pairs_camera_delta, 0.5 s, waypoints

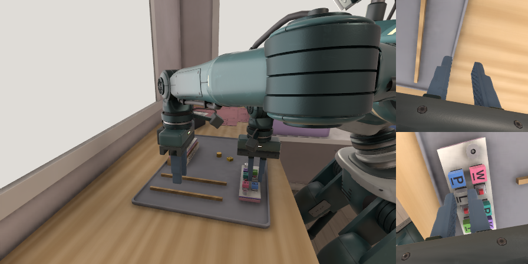R 168 130 646, 0 94 34, -97 -7 22, 17. L -43 100 523, 1 94 33, -23 32 -92, 28. Base. Camera 390, 0 -94 -33

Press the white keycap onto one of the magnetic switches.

R: position x=+0 y=+0 z=-1 rotation rx=+0.0 ry=+0.1 rz=-0.1 grip=+15 | L: position x=-1 y=+1 z=+0 rotation rx=+0.0 ry=+0.0 rz=-0.1 | base forward=+0 left=+0 turn_left=+0.0
